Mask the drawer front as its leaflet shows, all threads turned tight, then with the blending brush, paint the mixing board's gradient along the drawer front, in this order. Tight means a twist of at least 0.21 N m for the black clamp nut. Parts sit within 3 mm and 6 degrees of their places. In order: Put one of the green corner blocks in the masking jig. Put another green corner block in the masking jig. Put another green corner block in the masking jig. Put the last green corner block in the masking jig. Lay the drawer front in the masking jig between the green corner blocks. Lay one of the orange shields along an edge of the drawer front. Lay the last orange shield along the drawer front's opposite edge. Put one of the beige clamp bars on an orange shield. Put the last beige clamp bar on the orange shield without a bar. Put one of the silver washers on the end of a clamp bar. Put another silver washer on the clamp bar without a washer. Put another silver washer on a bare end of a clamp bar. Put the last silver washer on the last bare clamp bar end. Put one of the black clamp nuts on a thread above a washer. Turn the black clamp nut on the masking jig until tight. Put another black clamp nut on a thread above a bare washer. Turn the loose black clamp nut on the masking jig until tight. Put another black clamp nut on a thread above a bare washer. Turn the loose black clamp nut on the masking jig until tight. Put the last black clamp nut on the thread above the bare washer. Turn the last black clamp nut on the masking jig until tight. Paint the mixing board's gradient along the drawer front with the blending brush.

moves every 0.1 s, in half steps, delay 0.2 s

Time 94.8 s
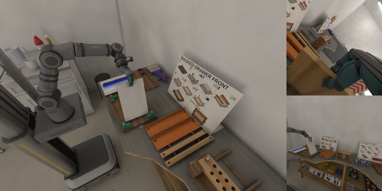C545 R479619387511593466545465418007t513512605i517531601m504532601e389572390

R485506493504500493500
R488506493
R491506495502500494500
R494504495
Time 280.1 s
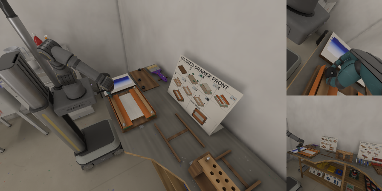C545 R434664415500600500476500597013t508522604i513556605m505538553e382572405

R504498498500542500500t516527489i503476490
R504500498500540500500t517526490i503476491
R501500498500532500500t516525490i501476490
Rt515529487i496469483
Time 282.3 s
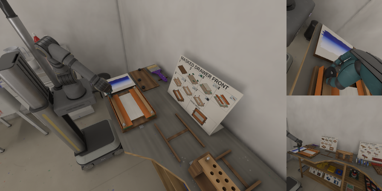C545 R434664415500600500500500600014t508521604i515557606m505538553e378569409

R503498500500462500500t500497500i500502500
R503494500500464500500t502493500i499507499m500499504
R502490501500470500500t504495500i499508499m500498506
R500482500500478500500i499505500m500499507
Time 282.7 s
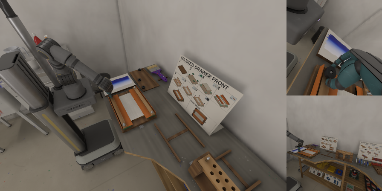C545 R434664415500600500482500598018t508519604i514560606m505538553e381571406

R500474500i499500500m500500505
R500464500m500500504
R502460501t501500501
R502468501
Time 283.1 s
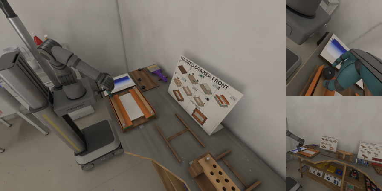C545 R434662415500600500469500595025t511514604i513566605m505536560e382571405

hold
hold
hold
hold
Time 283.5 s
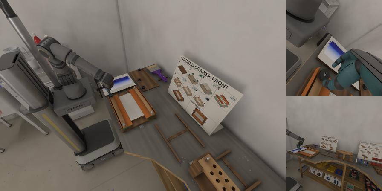C545 R434657415500600500468500595024t512514605i513564605m505536562e380570408

hold
R507494514500502500500
R516488528500504500500
R529486552500506500500
R543490574500510500500
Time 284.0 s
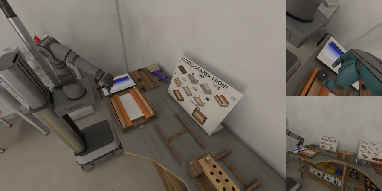C545 R434656416500600500469500595024t512514605i513564605m505536562e380570408

R557494598500512500500
R569498618500516500500
R578500636500516500500
R584500646500518500500
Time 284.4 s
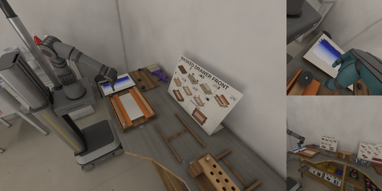C545 R441654427500600500473500596024t512514605i513564605m505536562e382570410

R587500653501518498500
R588500655501520498500
R587500656501520498500
R587500656501520498500
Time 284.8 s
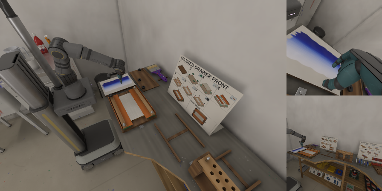C545 R453654448500600499482501598024t512514605i513564605m505536562e390573411

R587500656501520498500
R587500656501520498500
R588500655501520498500
R588502655501520498500
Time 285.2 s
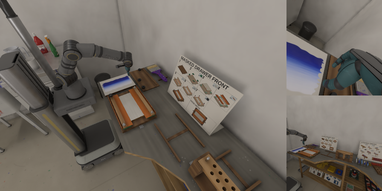C545 R465654471499600499492501600024t512514605i513564605m505536562e402578416

R583504648501518498500
R576512637500518497500
R561530609500514497500
R543548577500510497500
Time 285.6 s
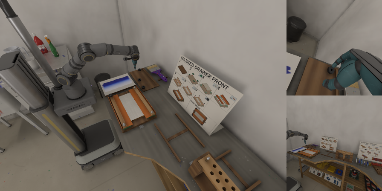C545 R478655494499600500501500600024t512514605i513564605m505536562e415587428

R526556544
R515552520
R508536506
hold
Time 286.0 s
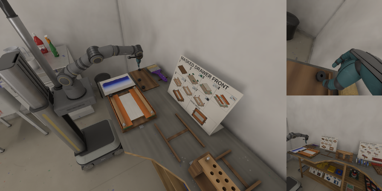C545 R484661506499600499506501600024t512514605i513564605m505536562e421598439

hold
R500502500
hold
hold
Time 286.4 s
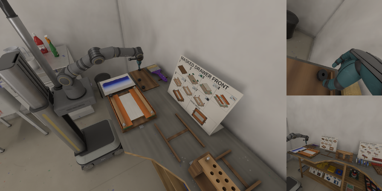C545 R485664507500600500507500600024t512514605i513564605m505536562e422600439

hold
hold
R498498499
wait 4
R500512497
R498524499
R498536499
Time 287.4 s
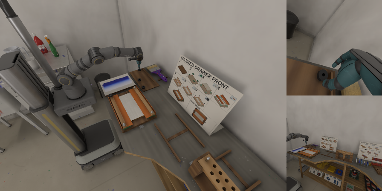C545 R485664507500600500507500600024t512514605i513564605m505536562e422600439

R500540500
R501538498
R500532497
R498522499
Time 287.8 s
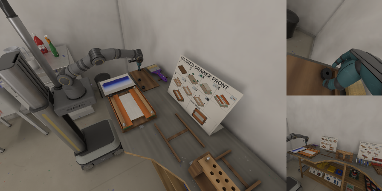C545 R485669507500600500507500600024t512514605i513564605m505536562e423601439

hold
R500504500
hold
hold
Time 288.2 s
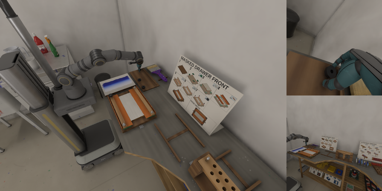C545 R485673506500600500507500600024t512514605i513564605m505536562e423603439

hold
Rt500503500i500498500
Rt500505500i500495500
Rt500506500
Rt500506499i500495500
Rt500505499i500495500
Rt500505500i500495500
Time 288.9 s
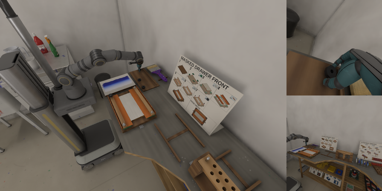C545 R485673506500600500507500600018t512518605i513561605m505536562e424603439

Rt500501500i500498500
Rt501505499i501495499m500500499
Rt501509497i501491497m500500497
Rt501511497i501490497
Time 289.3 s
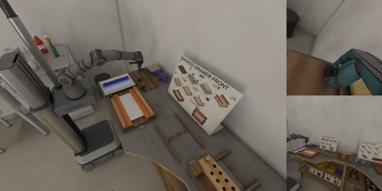C545 R485673506500600500507500600014t512521605i513559606m505536562e424603439

Rt500511497i501489497m500500497
Rt501511498m500500497
hold
Rm500500497
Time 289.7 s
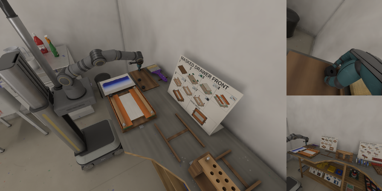C545 R485673506500600500507500600012t513522604i512557605m506536559e424603439

hold
hold
R500486500t500511497m500500498
R500474500
R500462500
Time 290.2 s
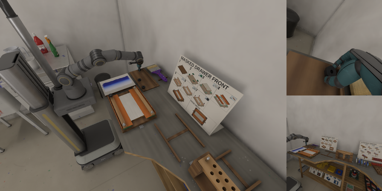C545 R485673506500600500507500600012t513522604i512557605m506536555e424603439

R501458498
R501458498m500501499
R501456498
R498456499
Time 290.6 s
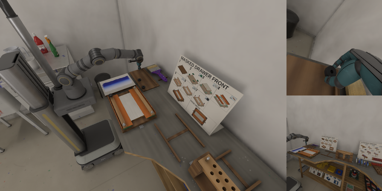C545 R485668506500600500507500600012t512522604i512558605m506536554e423601439

R498454499
R497450497
R494446498500494500500
R477444494500482500500
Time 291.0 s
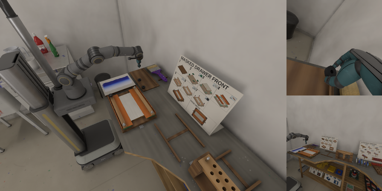C545 R485662506500600500507500600013t512522604i512558605m506537553e421599439

R456444490500466500500
R435454485500450500500
R417466481502438501500
R408476479500432503500
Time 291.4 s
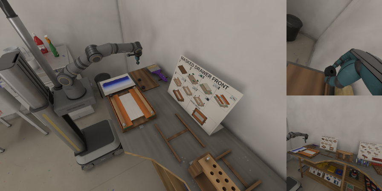C545 R481653506501600500497500600013t512522604i512558605m506537553e420595438

R406482480500428503500
R410486481500432503500
R419488483500440500500
R435492485500452500500
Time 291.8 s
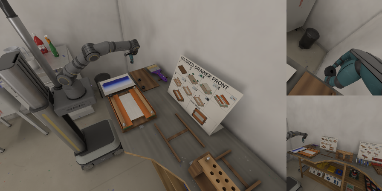C545 R468650503500600500464500593013t512522604i512558605m506537553e417591435

R450494488500462500500
R469496493
hold
hold
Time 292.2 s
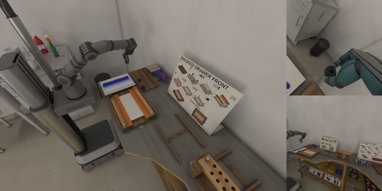C545 R458648501501600500441500581013t512522604i512558605m506537553e415589433

R498500499499498502500
hold
hold
hold
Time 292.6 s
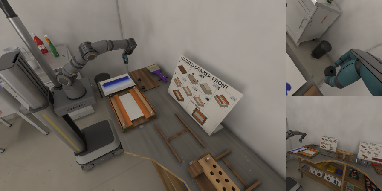C545 R457648500500600500438500579013t512522604i512558605m506537553e415588433

hold
B500494500
B500482500
B499469500
B499457500
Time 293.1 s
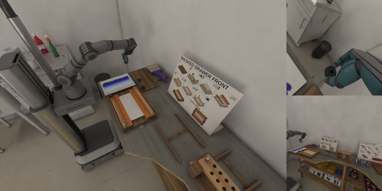C545 R457648500500600500438500579013t512522604i512558605m506537553e416589433

B499447500
B499439500
B499434500
B499432500
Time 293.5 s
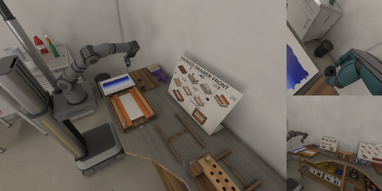C545 R464648485500600500438500579013t512522604i512558605m506537553e423589418

B499432500
B498436500
B498442500
B499451500
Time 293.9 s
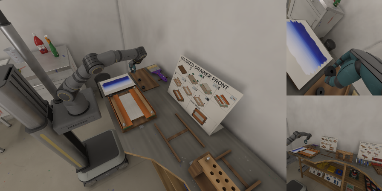C545 R475648461500600500438500579013t512522604i512558605m506537553e434589393

B500461500
B500474500
B500487500
hold
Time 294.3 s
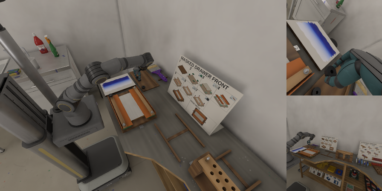C545 R484648441500600500438500579013t512522604i512558605m506537553e443589375

hold
hold
hold
R489504494500492500500
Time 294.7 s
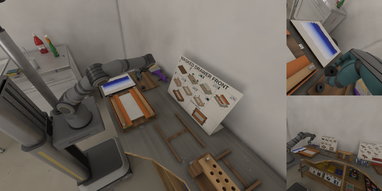C545 R486648439500600500438500579013t512522604i512558605m506537553e444589372

R478510492500482500500
R462518487500470500500
R455524486500462500500
R457530486500464500500
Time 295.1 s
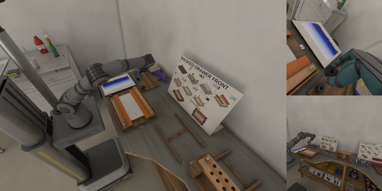C545 R484649438500600500436500577013t512522604i512558605m506537553e444588371

R466532488500472500500
R478524492500482500500
R488514496
hold
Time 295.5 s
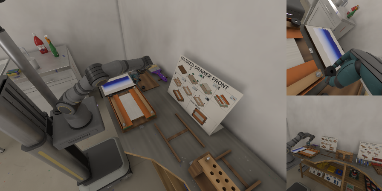C545 R478653437500600500424500564013t512522604i512558605m506537553e444588371

hold
hold
R500500500
R500504500
R500510500
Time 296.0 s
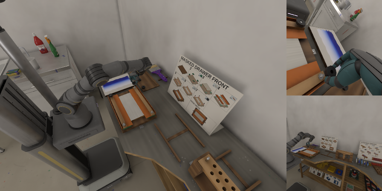C545 R477655436500600500421500561013t512522604i512558605m506537553e444588371

R500514500
R500516500
R500516500
R500516500
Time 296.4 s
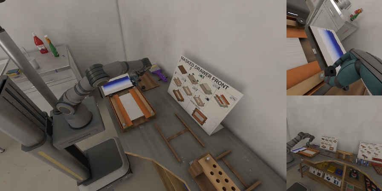C545 R477656436500600500421500561013t512522604i512558605m506537553e444589371

R500514500
R500512500
R501510498
R501508498
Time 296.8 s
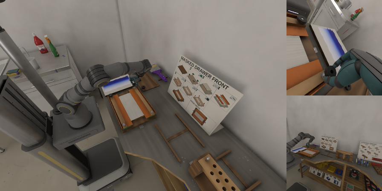C545 R477659436500600500421500561013t512522604i512558605m506537553e445590371

R501508498
R500506500
R500506500
R500506500
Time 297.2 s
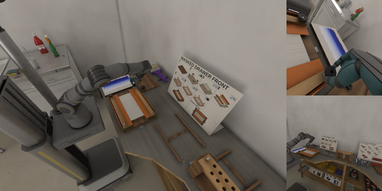C545 R477660436500600500421500561013t512522604i512558605m506537553e446590371

R500508500
R500508500
R500508500
R501508498
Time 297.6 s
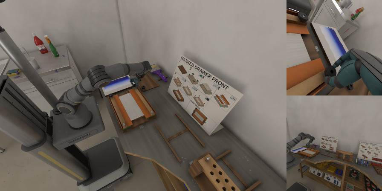C545 R477661436500600500421500561013t512522604i512558605m506537553e446590371

R501506498
R501506498
R500504500502506501500
R501502498502526501500
